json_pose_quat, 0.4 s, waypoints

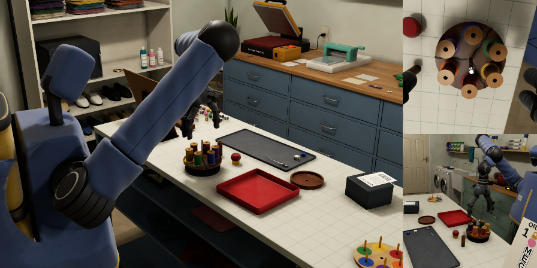R 629 237 176, -1 -1 -100, -96 -28 1, 130, tips 0 -77 177, 15 75 179, -15 75 178. Camera -105 -1404 899, 38 84 -38, 91 -41 -2
{"arm": {"position": [0.629, 0.237, 0.176], "rotation": [0.007, 0.801, -0.598, 0.001], "gripper": 0.130, "thumb": [0.000, -0.077, 0.177], "index": [0.015, 0.075, 0.179], "middle": [-0.015, 0.075, 0.178]}}

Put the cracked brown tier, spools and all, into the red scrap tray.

{"arm": {"position": [0.627, 0.235, 0.155], "rotation": [0.007, 0.800, -0.599, -0.001], "gripper": 0.152, "thumb": [0.000, -0.092, 0.177], "index": [0.015, 0.090, 0.179], "middle": [-0.015, 0.090, 0.178]}}
